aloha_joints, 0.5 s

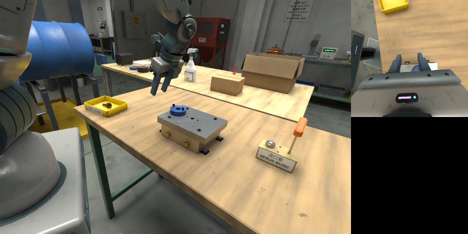R joints 16 21 37 115 14 50 -102, 447 192 149, -15 36 -92, 93 38 0, 44. Torso joints 512. Base. Camera 215 -352 342, 43 78 -46, 88 -47 4
[0.275, 0.366, 0.641, 2.004, 0.239, 0.878, -1.781, 0.40, 0.512, 0.000, 0.000, 0.000]

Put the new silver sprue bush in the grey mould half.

[0.345, 0.468, 0.499, 1.783, 0.020, 1.011, -1.852, 0.40, 0.512, 0.000, 0.000, 0.000]
